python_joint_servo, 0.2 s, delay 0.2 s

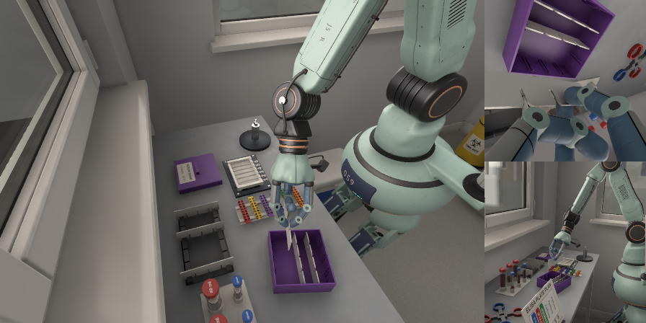R joints 0 13 133 -108 -33 45, 378 127 140, 21 51 -83, 30 78 55, 13, tips 0 28 101, 7 3 147, -7 4 147. Torso joints 269. Base. Camera 565 369 595, -23 -68 -69, -95 32 -1
arm.servo_j([0.003, 0.235, 2.330, -1.878, -0.567, 0.792])
arm.gripper.move(0.013)
arm.move_thumb(0.000, 0.028, 0.101)
arm.move_index(0.007, 0.003, 0.147)
arm.move_middle(-0.007, 0.004, 0.147)
torso.move(0.269)
base.move(0.000, 0.000, 0.000)

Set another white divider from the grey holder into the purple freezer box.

arm.servo_j([-0.028, 0.253, 2.317, -1.977, -0.565, 0.822])
arm.gripper.move(0.000)
arm.move_index(0.001, 0.003, 0.144)
arm.move_middle(-0.002, 0.003, 0.145)
